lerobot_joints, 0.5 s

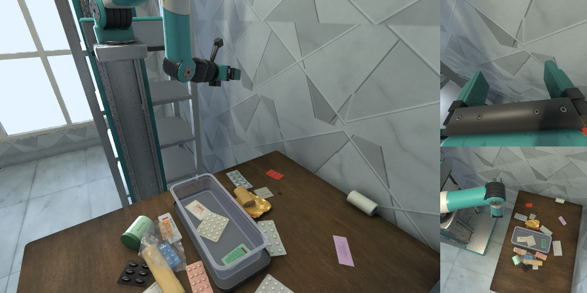R joints -21 69 124 -74 2 71, 419 245 326, -44 86 -26, 88 47 8, 94. Torso joints 904. Camera 1190 -208 529, -75 41 -51, 49 87 -1
{"j1.pos": -21.1, "j2.pos": 69.5, "j3.pos": 123.6, "j4.pos": -73.9, "j5.pos": 2.0, "j6.pos": 71.2, "grip.pos": 100, "t1.pos": 903.7}

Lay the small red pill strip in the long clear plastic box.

{"j1.pos": -21.8, "j2.pos": 68.8, "j3.pos": 126.4, "j4.pos": -70.6, "j5.pos": -14.5, "j6.pos": 20.4, "grip.pos": 100, "t1.pos": 903.7}
